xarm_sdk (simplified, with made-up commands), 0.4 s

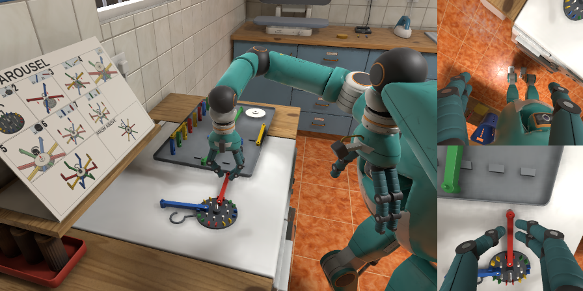R 504 -201 40, -5 2 -100, -91 42 5, 15, tips 0 -17 145, 12 16 146, -12 15 147. L 346 136 206, 0 0 -100, 0 -100 0, 126, tips 0 75 145, 12 -74 147, -12 -74 147. Base. Camera 707 483 589, -22 -82 -54, -97 26 -1
right.set_servo_cartesian([503.8, -201.1, 39.7, 177.1, -0.1, -114.7])
right.set_gripper_position(104)
right.move_thumb(0.0, -16.7, 145.5)
right.move_index(11.5, 16.5, 146.4)
right.move_middle(-11.5, 15.3, 146.8)
left.set_servo_cartesian([346.3, 136.0, 206.1, 180.0, 0.0, 0.0])
left.set_gripper_position(850)
left.move_thumb(0.0, 75.1, 145.4)
left.move_index(11.5, -74.1, 146.5)
left.move_middle(-11.5, -74.1, 146.5)
base.move(0.0, 0.0, 0.0)

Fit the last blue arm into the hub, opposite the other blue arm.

right.set_servo_cartesian([480.9, -278.3, 67.3, 177.9, 0.7, -88.1])
right.set_gripper_position(135)
right.move_thumb(0.0, -19.3, 145.5)
right.move_index(11.5, 18.4, 146.4)
right.move_middle(-11.5, 17.7, 146.9)
left.set_servo_cartesian([346.0, 136.0, 206.2, 180.0, 0.0, 0.0])
base.move(0.0, 0.2, 0.0)
